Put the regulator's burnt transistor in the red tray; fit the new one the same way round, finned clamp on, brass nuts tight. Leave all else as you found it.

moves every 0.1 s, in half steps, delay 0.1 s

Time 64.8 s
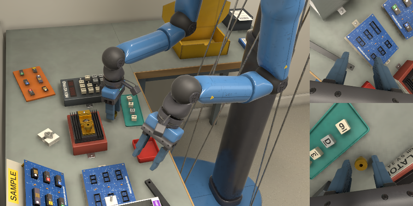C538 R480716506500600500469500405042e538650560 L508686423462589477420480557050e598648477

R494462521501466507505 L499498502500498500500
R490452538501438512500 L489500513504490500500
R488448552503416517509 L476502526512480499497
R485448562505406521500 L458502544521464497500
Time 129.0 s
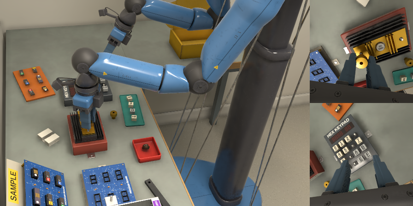C538 R468687553456589491512516598047e572647573 L463697469500600501528499596024e543644466

hold
hold
hold
L500504500
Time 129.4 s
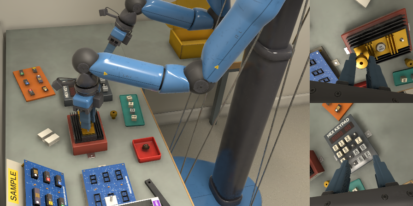C538 R468687554456589491512516598047e572647573 L463697469500600500528500596024e543644467

L500508500
L500508500
L500506500500508500500
L500504500500548500500
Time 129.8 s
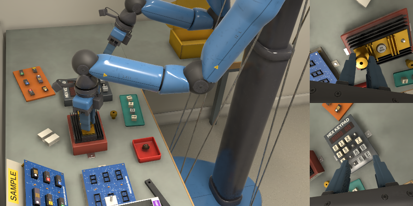C538 R468687553456589491512516598047e572647573 L463699469500600500528500596024e543644467

L500502500500594500500
L500502500500614500500
L500502500500616500500
L500502500500618500500
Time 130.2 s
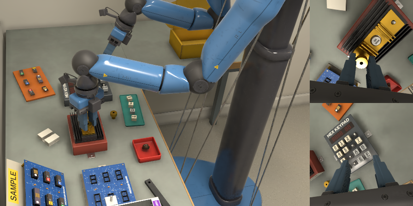C538 R468687554456589491512516598047e572647573 L463699469500600500576500564024e543644467

L500502500500618500500
L500502500500618500500
L500502500500618500500
L500502500500618500500
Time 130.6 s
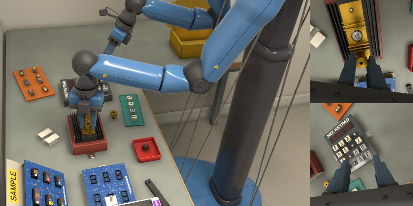C538 R468687554456589491512516598047e572647573 L463699469500600500598500481024e543644467

L500502500500618500500
L500502500500618500500
L500502500500618500500
L500502500500618500500
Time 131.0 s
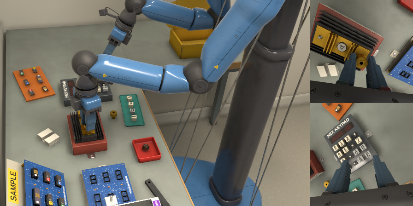C538 R468687554456589491512516598047e572647573 L463699469500600500546500411024e543644467

L500502500500618500500
L500502500500618500500
L500502500500618500500
L500502500500618500500
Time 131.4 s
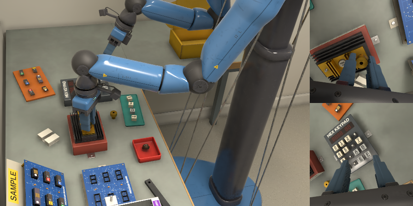C538 R468687554456589491512516598047e572647573 L463699469500600500459500409024e543644467

L500502500500618500500
L500502500500618500500
L500502500500618500500
L500502500500618500500
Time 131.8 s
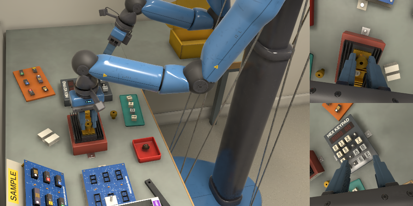C538 R468687554456589491512516598047e572647573 L463699469500600500403500475024e543644467

L500502500500616500500
L500502500500618500500
L500502500500610500500
L500502500500568500500
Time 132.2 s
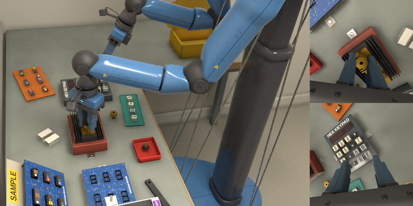C538 R468687554456589491512516598047e572647573 L463699469500600500420500560024e543644467

L500502500500524500500
hold
hold
L500502500500500500510
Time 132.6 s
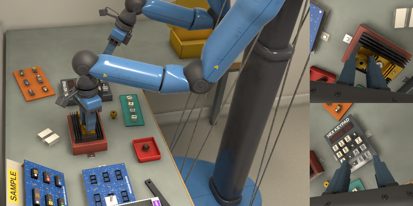C538 R468687554456589491512516598047e572647573 L463699469500600500442500581024e543644467

L500502500500500500509
hold
hold
hold
L500500500500498500500
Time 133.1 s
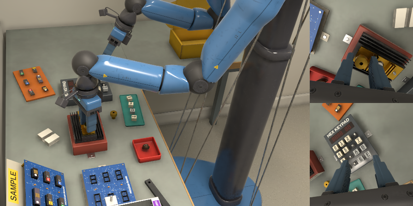C538 R468687553456589491512516598047e572647573 L463699469500600500442500582033e543644467

L500500500500490500500
L500500500500450500500
L500498500500406500500
L500498500500386500500
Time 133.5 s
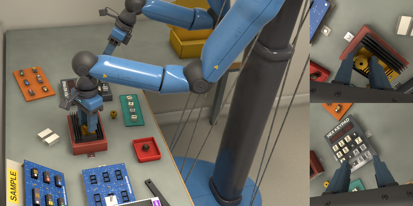C538 R468687553456589491512516598047e572647573 L463700469500600500422500563033e543644467

L500498500500384500500
L500500500500382500500
L500500500500382500500
L500500500500382500500
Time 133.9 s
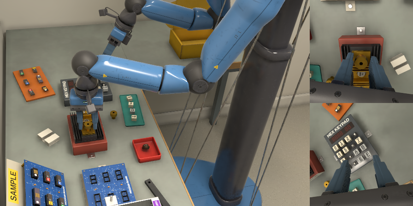C538 R468687553456589491512516598047e572647573 L463699469500600500402500479033e543644467

L500498500500382500500
L500498500500384500500
L500500500500382500500
L500500500500382500500
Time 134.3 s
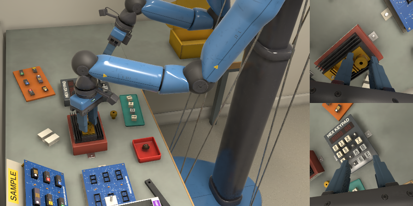C538 R468687553456589491512516598047e572647573 L463699469500600500455500411033e543644467

L500498500500382500500
L500498500500382500500
L502500501500382500500
L502500501500382500500
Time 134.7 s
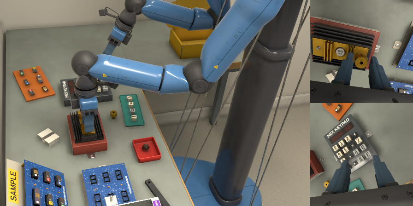C538 R468687553456589491512516598047e572647573 L463699469500600500542500409033e543644467

L500500500500384500500
L500498500500382500500
L500498500500382500500
L500500500500382500500
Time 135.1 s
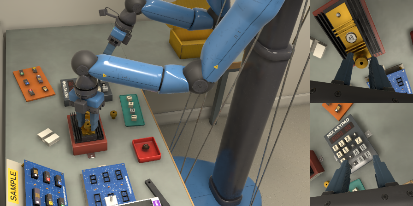C538 R468687553456589491512516598047e572647573 L463699469500600500597500476033e543644467

L500500500500382500500
L500498500499382502500
L500498500499384502500
L500500500500384500500
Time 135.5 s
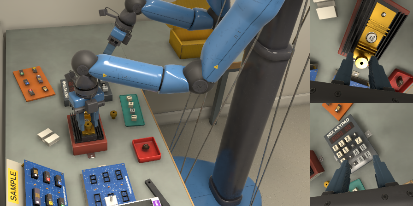C538 R468687553456589491512516598047e572647573 L463699469500600500579500561033e543644467

L500500500500390500479
L500500500500430500500
hold
hold
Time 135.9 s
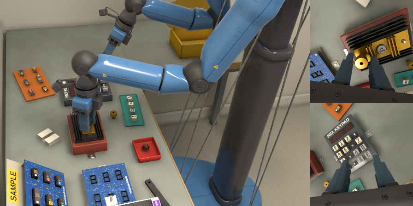C538 R468687553456589491512516598047e572647573 L463699469500600500527500596033e543644467

L500498500500500500500
hold
L501500498500508500500
L501500498500550500500
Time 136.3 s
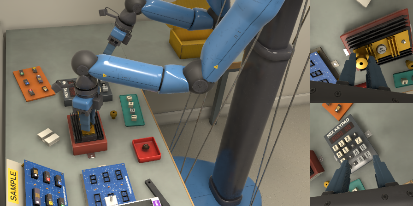C538 R468687554456589491512516598047e572647573 L463699469500600500528500596024e543644467

L501500498500594500500
L500500500500614500500
L501500498500618500500
L501500498500618500500
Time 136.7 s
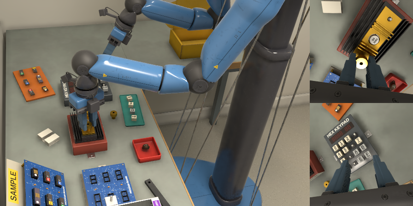C538 R468687554456589491512516598047e572647573 L463699469500600500583500556024e543644467

L501500498500618500500
L501500498500616500500
L501500498500618500500
L499500497500618500500
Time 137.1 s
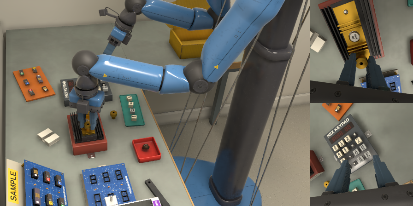C538 R468687554456589491512516598047e572647573 L463699469500600500595500470024e543644467

L498500499500618500500
L498500499500618500500
L498500499500618500500
L498500499500618500500
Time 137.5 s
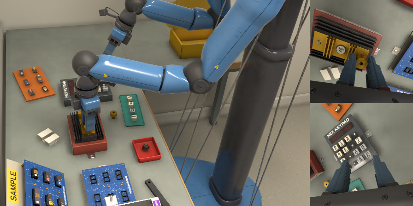C538 R468687553456589491512516598047e572647573 L463699469500600500536500407024e543644467

L498500499500618500500
L498500499500618500500
L498500499500618500500
L498500499500618500500
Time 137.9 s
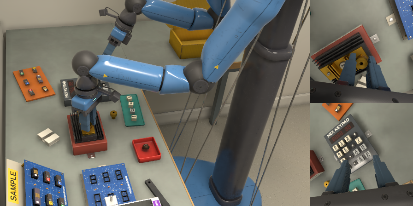C538 R468687553456589491512516598047e572647573 L463699469500600500449500414024e543644467

L500500500500618500500
L500500500500618500500
L499500502500618500500
L499500502500618500500
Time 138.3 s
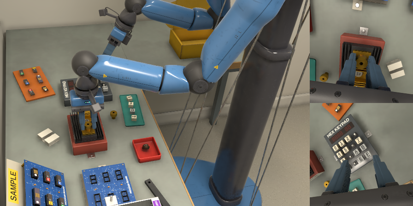C538 R468687553456589491512516598047e572647573 L463699469500600500401500486024e543644466

L500500500500618500500
L500500500500618500500
L500500500500610500500
L500498500500568500500
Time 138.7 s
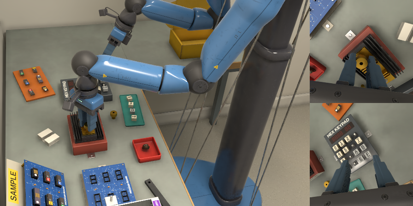C538 R468687554456589491512516598047e572647573 L463699469500600500427500568024e543644467

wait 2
L500498500500500500500
hold
L502498501500500500510
L502498501500500500509
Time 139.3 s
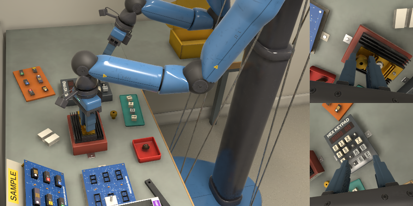C538 R468687553456589491512516598047e572647573 L463699469500600500442500581024e543644467

hold
L500500500
L500500500500492500500
L500500500500450500500
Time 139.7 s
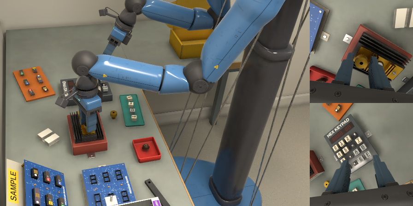C538 R468687553456589491512516598047e572647573 L463699469500600500441500581033e543644467

L500500500500406500500
L500500500500386500500
L500500500500382500500
L500500500500382500500
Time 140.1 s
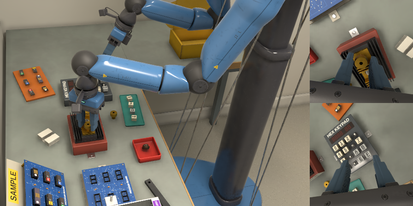C538 R468687553456589491512516598047e572647573 L463699469500600500403500524033e543644467

L500498500500384500500
L500498500500382500500
L500500500500382500500
L502500501500382500500
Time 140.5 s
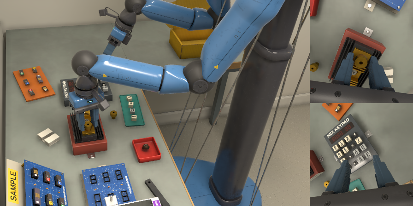C538 R468687553456589491512516598047e572647573 L463699469500600500421500439033e543644467

L502500501500382500500
L500500500500384500500
L500500500500384500500
L500498500500382500500
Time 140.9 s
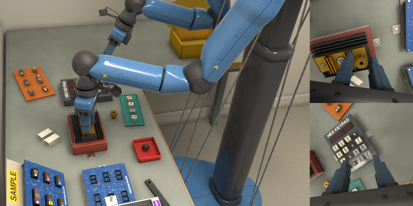C538 R468687553456589491512516598047e572647573 L463699469500600500498500400033e543644467

L500498500500382500500
L500500500500382500500
L500500500500382500500
L500500500500382500500
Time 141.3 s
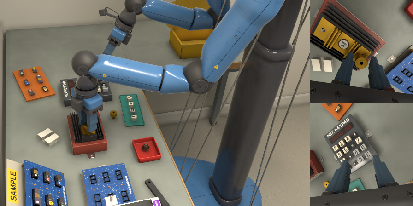C538 R468687553456589491512516598047e572647573 L463699469500600500577500436033e543644467

L500500500500384500500
L500498500500384500500
L500498500500382500500
L500500500499382502500
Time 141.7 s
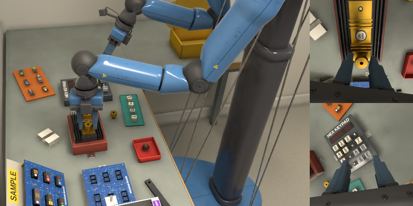C538 R468687553456589491512516598047e572647573 L463699469500600500598500520033e543644467

L500500500499382502500
L500500500500382500500
L500500500500392500479
L500498500500432500500
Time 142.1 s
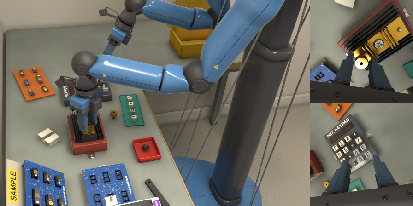C538 R468687553456589491512516598047e572647573 L463699469500600500546500589033e543644467

hold
hold
L501500498500508500500
L501500498500550500500
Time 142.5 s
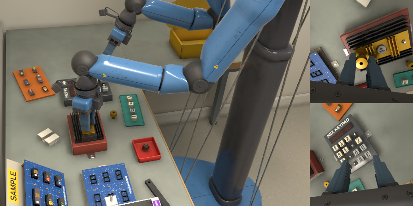C538 R468687554456589491512516598047e572647573 L463699469500600500528500596024e543644467

L500500500500594500500
L500500500500614500500
L501500498500618500500
L501500498500618500500
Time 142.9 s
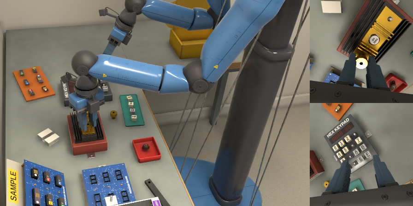C538 R468687554456589491512516598047e572647573 L463699469500600500583500556024e543644467

L501500498500618500500
L501500498500618500500
L501500498500618500500
L499500497500618500500
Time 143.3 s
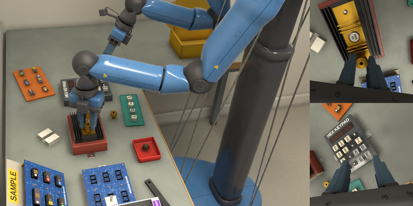C538 R468687554456589491512516598047e572647573 L463699469500600500595500469024e543644467

L498500499500616500500
L498500499500618500500
L498500499500618500500
L498500499500618500500
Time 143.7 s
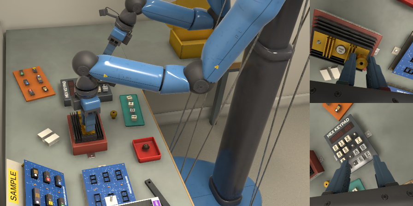C538 R468687553456589491512516598047e572647573 L463699469500600500536500407024e543644467

L498500499500618500500
L498500499500618500500
L498500499500618500500
L498500499500618500500
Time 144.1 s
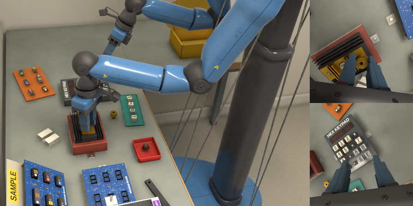C538 R468687553456589491512516598047e572647573 L463699469500600500449500414024e543644467

L500500500500618500500
L500500500500616500500
L499500502500616500500
L499500502500618500500
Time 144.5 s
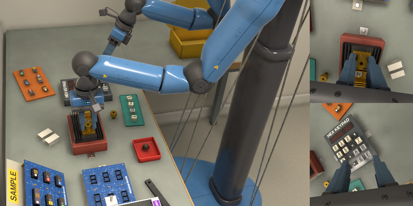C538 R468687553456589491512516598047e572647573 L463699469500600500401500486024e543644467

L500500500500618500500
L500500500500618500500
L500500500500610500500
L500500500500568500500
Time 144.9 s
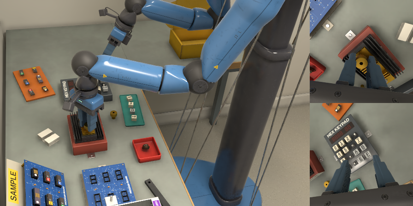C538 R468687553456589491512516598047e572647573 L463699469500600500426500568024e543644467

L500500500500524500500
hold
hold
L500500500500500500510
L500500500500500500509
